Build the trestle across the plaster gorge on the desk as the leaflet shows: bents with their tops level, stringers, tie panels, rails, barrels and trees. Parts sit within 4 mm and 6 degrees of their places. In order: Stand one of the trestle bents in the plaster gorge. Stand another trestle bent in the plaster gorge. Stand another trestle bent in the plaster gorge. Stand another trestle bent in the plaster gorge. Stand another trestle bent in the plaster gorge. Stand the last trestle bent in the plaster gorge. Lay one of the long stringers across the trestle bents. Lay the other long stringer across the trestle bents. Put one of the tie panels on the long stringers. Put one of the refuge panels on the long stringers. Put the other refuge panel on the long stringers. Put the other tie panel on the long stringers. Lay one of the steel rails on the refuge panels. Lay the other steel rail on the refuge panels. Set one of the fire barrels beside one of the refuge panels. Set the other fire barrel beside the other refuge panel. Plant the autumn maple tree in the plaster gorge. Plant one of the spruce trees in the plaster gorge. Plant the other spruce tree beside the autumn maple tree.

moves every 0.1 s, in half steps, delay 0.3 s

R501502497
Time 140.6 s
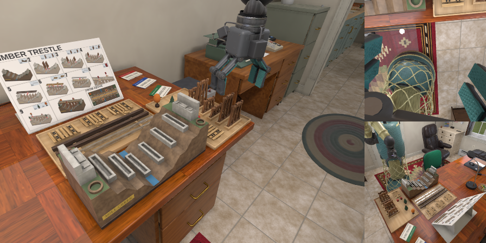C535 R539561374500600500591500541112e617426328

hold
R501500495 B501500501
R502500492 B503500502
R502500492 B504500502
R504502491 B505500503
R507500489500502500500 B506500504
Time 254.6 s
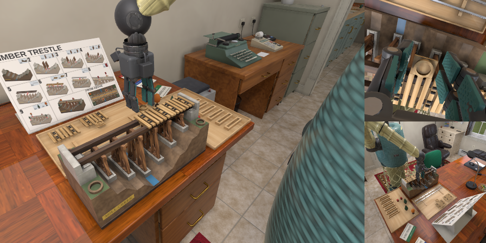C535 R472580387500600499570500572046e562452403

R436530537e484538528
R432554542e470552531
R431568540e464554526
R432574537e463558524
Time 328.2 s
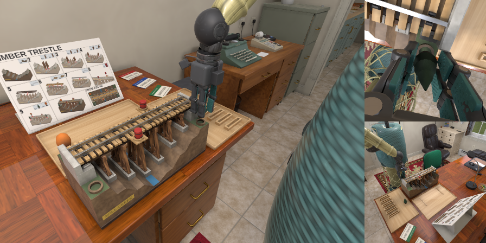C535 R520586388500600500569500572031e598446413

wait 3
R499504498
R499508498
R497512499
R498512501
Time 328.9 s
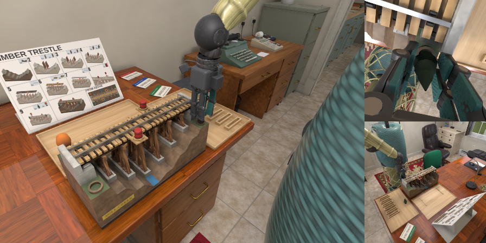C535 R520588388500600500569500572031e597447413

R500512500
R499510498502500499500
R499508498
hold
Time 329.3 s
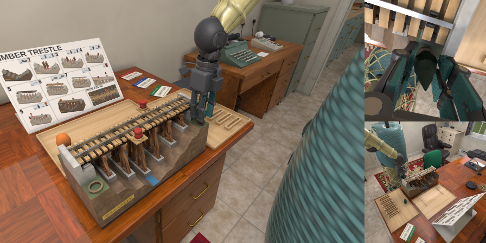C535 R520590388500600500569500572031e595448414

hold
hold
R497502499500500500515
hold
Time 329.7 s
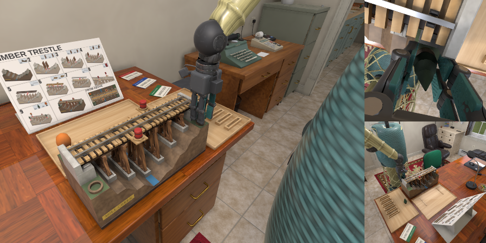C535 R520591388500600500569500572031e594447413

hold
hold
hold
hold
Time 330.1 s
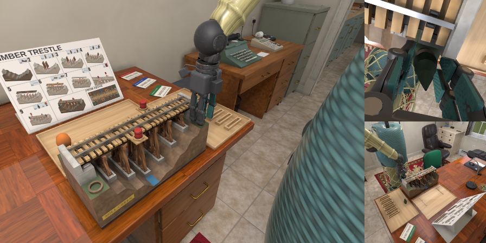C535 R520591388500600500569500572046e594447413

R499496498
R499488498
R499474498e559496510
R499464498e568494509
R498460501e571490503
R498456501e572490500
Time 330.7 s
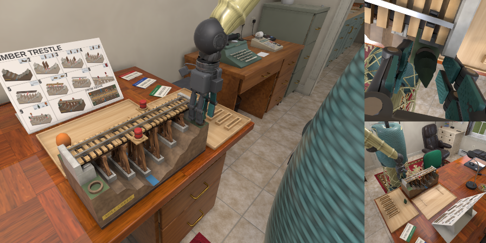C535 R520589388500600500569500572046e597447413

R495446503e576490500
R492444514
R482456541
R470474568499500498500e554522529
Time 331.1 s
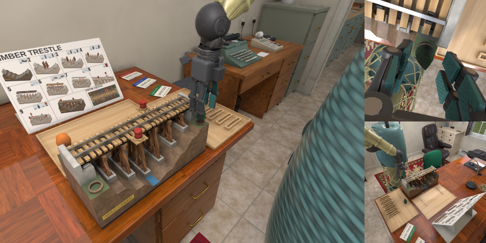C535 R520579388500600501569500572046e605444412

R463492588e541536539
R461502597e529538539
R460510595e519538537
R461518592e512538537
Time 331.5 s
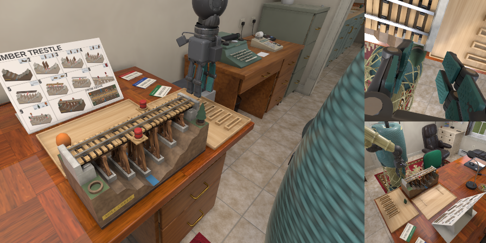C535 R515570399500600500569500572046e609447416

R462538589e503542537
R465556583e496546537
R472574567e491550536
R480586549e490550534
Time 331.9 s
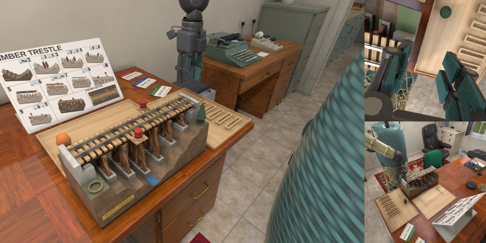C535 R507573420501600499569500572046e605456423

R486590531e492544530
R491584517e493538525
R494570506
R497552499
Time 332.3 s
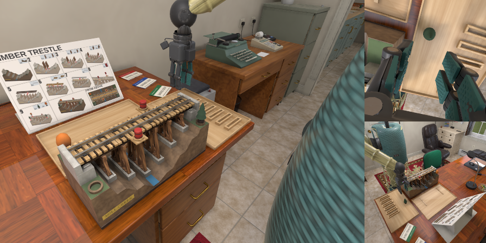C535 R502589434501600499569500572046e597467430

R497530499
R499516498
R499508498
hold
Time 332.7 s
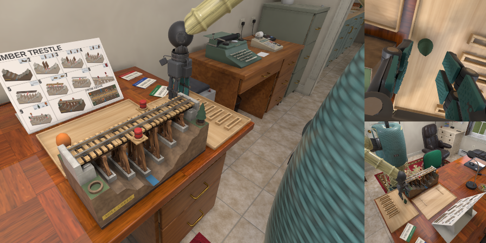C535 R501603436501600500569500572046e592472432

hold
hold
hold
R499512498
R499522498
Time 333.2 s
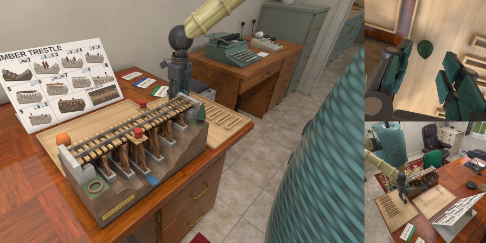C535 R501604436500600500569500572046e591472432

R499536498e521520516
R499546498e517524518
R500552500
R500550500
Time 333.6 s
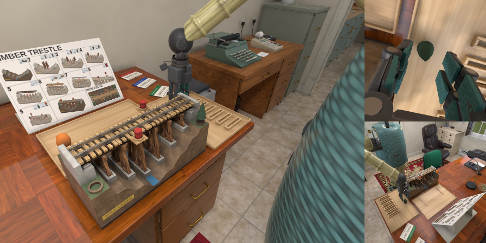C535 R501608435500600500569500572046e590475433

R499542498
R499532498
R497520499
R497512499
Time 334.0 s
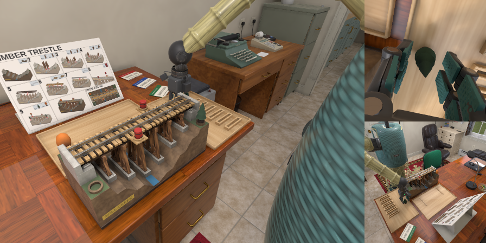C535 R501618435500600500569500572046e585480435

R500508500
hold
hold
R499500498500500500481
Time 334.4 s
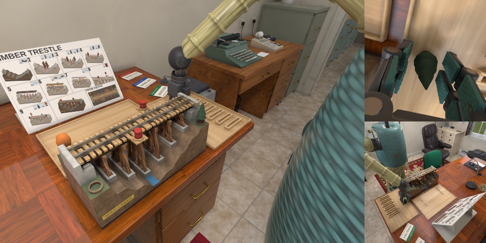C535 R501621435500600500569500572046e584481435

hold
hold
hold
hold
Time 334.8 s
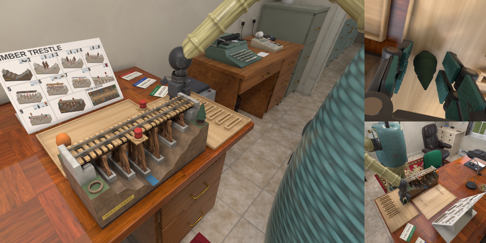C535 R501621435500600500569500572032e584481435

R499502498500500500494
hold
hold
R497496499
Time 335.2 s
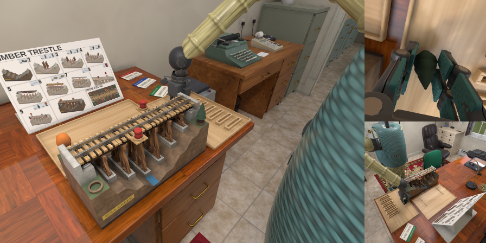C535 R501621435500600500569500572031e584481435

R497486499
R499464498e549482504
R498440497e558470501
R497416490e559456491
R494404485e560448484
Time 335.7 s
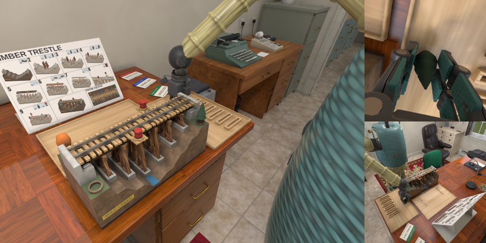C535 R501619435500600500569500572031e586479435

R489398477e558448480
R485398467e551448477
R481402455e542448473
R477410444e535452473
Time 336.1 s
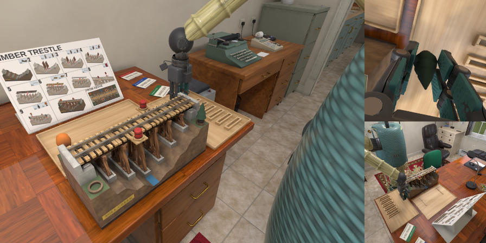C535 R500600433499600500569500572031e593469430

R471418434e525456472
R469428426
R465442416
R462452406e500466468
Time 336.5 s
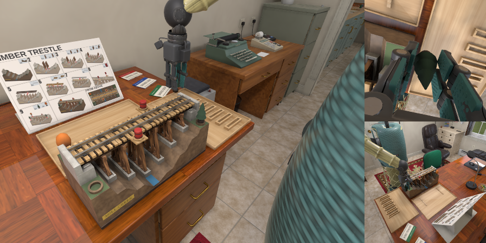C535 R496578423500600500569500572031e595457423

R460464403e495472471
R460474403e487472470
R460484399e482474469
R458490395e478476466
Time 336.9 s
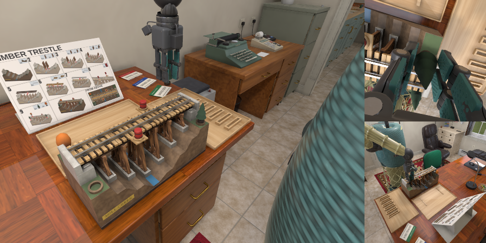C535 R489565404500600501569500572031e588449413

R459496397e474480464
R457502398e473482465
R459506397e470486464
R459508397e469486462
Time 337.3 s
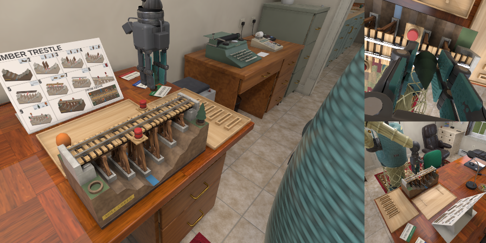C535 R480562381500600501569499572031e575444402

R459512397e466488462
R457516398e466492462
R458524400e465496460
R459530401e463498459
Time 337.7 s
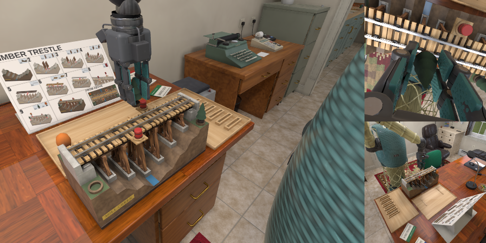C535 R471563359501600500569499572031e560443390

R462540406e460502459
R465552412e458508460
R471566429
R477572449
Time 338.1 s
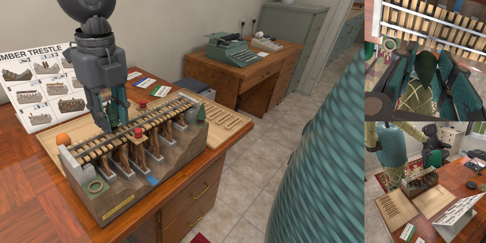C535 R462568337501600500569499572031e545445377

R486568471e482514497
R494554490e495518524
R497534499e509512539
R498520501e517504537
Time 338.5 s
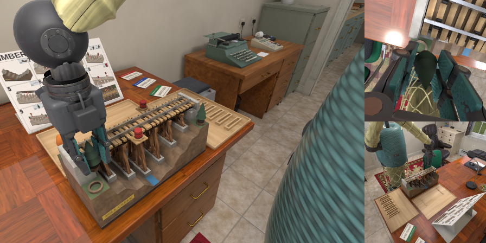C535 R457580323501600500569499572031e534449368

hold
hold
hold
hold
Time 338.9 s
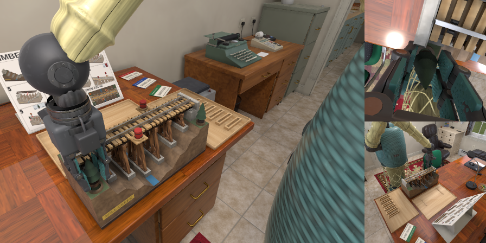C535 R457588322500600500569500572031e529456372

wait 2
R499506498
R497510499
R497512499
R497512499
